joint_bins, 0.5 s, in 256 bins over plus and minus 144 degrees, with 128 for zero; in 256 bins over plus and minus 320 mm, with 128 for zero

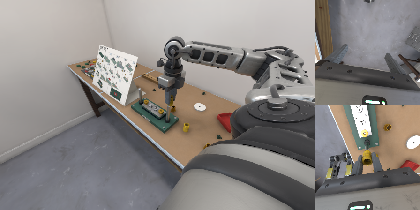R joints 63 87 -57 116 -88 96 29, 344 -395 950, -1 0 -100, 1 -100 0, 26. L joints 134 35 -113 86 124 -97 46, 450 187 1144, 0 0 -100, 0 100 0, 110. Torso joints 381. Base. Head -46 40. Camera 99 -61 1264, 53 -55 -64, -72 -70 0

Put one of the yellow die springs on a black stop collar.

127 127 127 127 127 126 128 1 128 128 128 128 128 128 128 255 128 128 128 128 128 128
